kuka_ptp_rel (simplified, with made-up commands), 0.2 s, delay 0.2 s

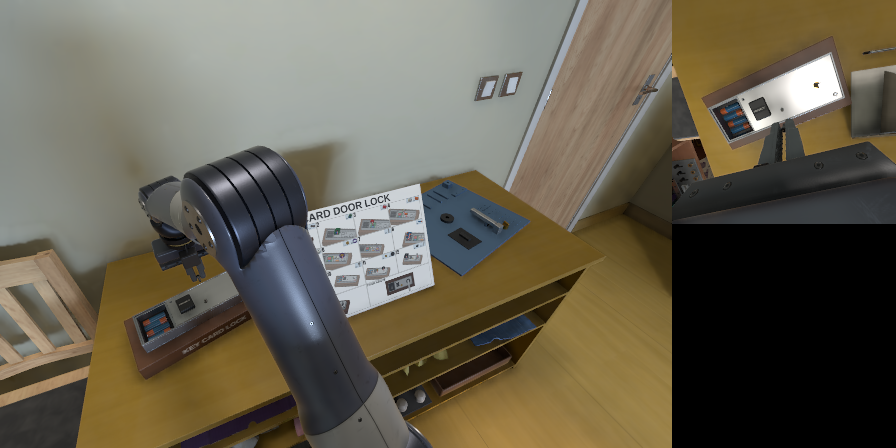R joints -11 40 70 -2 63 14, 592 101 185, 12 -1 -99, -4 -100 0, 8. Torso joints 478. Base. Camera 12 107 734, 64 -43 -64, -55 -83 0

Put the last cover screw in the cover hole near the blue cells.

PTP_REL {A1 -2.13, A2 5.19, A3 -5.51, A4 0.21, A5 0.22, A6 0.14}
GRIP(4.9)
